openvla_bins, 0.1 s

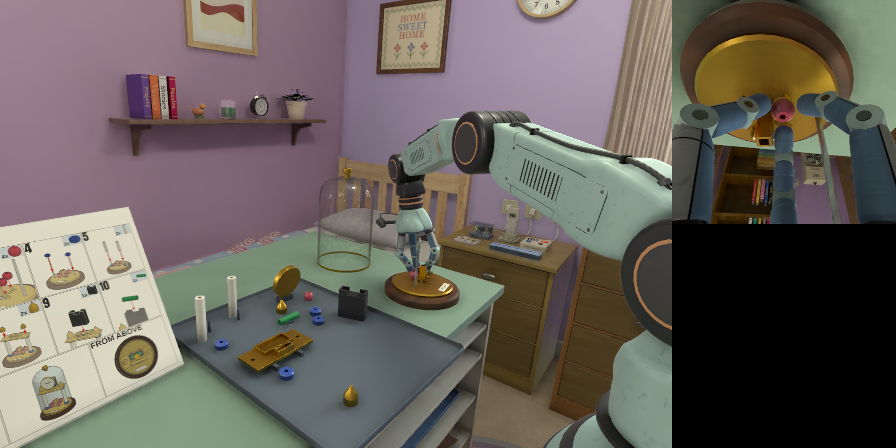R 210 105 1057, 14 98 16, 87 -20 45, 26, tips 0 -21 146, 18 11 146, -18 11 146. Base. Camera 1298, 3 -96 -27

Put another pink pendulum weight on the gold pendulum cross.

127 120 126 128 126 128 48 128 128 128 128 128 128 128 128 128 128 128 128
